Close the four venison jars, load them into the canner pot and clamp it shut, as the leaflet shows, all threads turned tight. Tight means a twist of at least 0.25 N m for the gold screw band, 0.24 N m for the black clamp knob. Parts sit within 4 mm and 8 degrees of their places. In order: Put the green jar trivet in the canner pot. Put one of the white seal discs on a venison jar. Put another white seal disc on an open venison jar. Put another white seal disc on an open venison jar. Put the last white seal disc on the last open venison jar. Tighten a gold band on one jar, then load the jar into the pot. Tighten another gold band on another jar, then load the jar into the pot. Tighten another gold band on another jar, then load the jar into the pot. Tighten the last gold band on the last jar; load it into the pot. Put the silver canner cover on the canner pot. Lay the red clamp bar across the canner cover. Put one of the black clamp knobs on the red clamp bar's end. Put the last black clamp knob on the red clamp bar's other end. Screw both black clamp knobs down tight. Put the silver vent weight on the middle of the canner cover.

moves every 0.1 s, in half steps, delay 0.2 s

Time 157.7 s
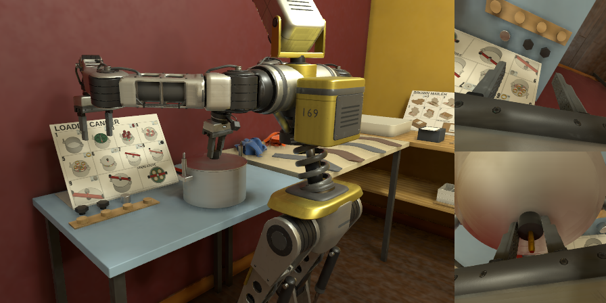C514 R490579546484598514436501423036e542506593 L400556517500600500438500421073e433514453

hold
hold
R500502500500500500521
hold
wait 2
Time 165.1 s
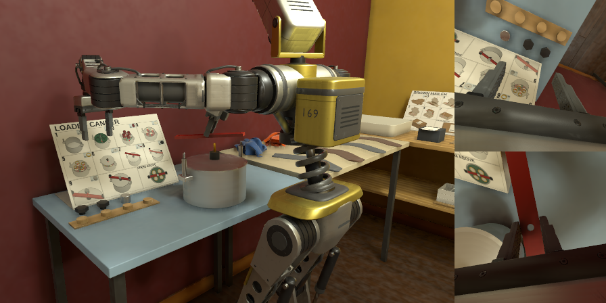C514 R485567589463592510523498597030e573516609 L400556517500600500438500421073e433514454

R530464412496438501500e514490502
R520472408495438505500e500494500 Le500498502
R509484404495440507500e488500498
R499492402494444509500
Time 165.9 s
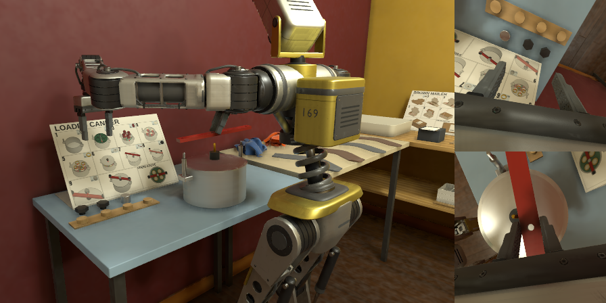C514 R490560549464588470437501578030e569517608 L400556517500600500438500421073e433514454

R498498479497488506500
R499496492
hold
R500494498500500500500
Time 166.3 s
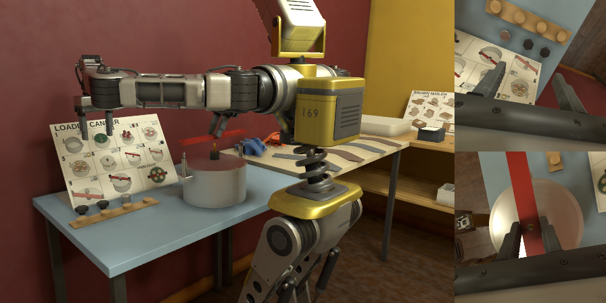C514 R490560545464587466431500573030e567519607 L400556517500600500438500421073e433514454

hold
hold
R502502502
R502510502
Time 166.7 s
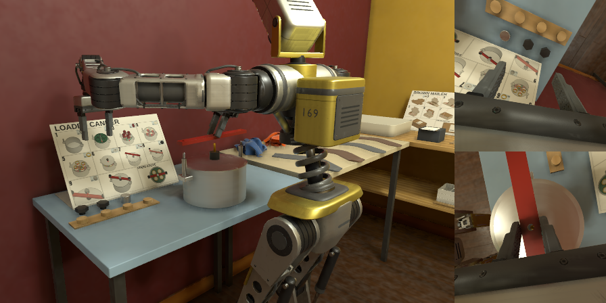C514 R489560545464587466431500573030e566519607 L400556517500600500438500421073e433514454

R502520500
R500526500
R500522500
R502516500
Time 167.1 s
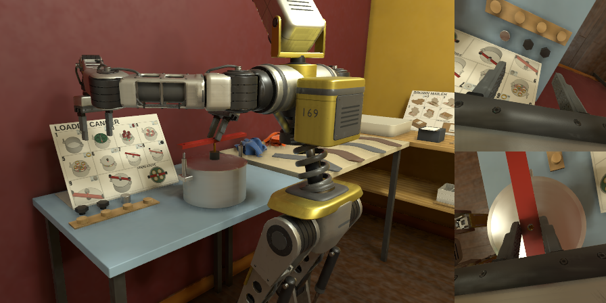C514 R489565545464587466431500573030e567521607 L400556517500600500438500421073e433514454

R502508500
R502502500
R500498500
hold
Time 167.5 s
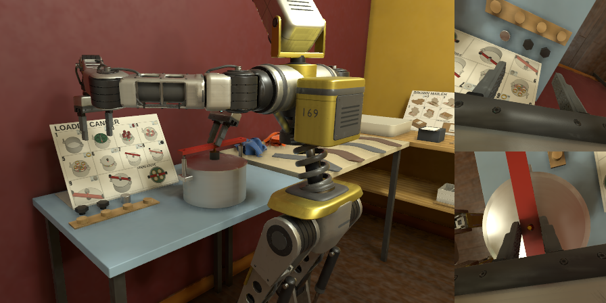C514 R490568545464587466431500573030e567523607 L400556517500600500438500421073e433514454

hold
R502496500500500502500
hold
hold
R500496500
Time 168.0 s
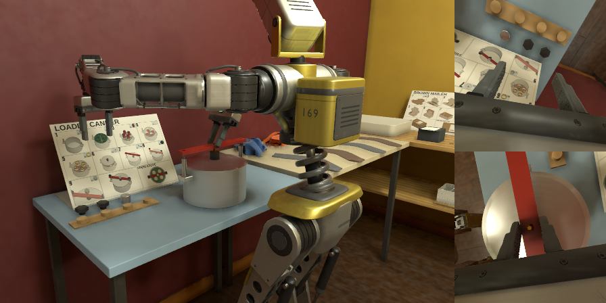C514 R490569545464587466431500573030e567523607 L400556517500600500438500421073e433514454

R500498500
R500504500
R502508500
R502510500
R500508500
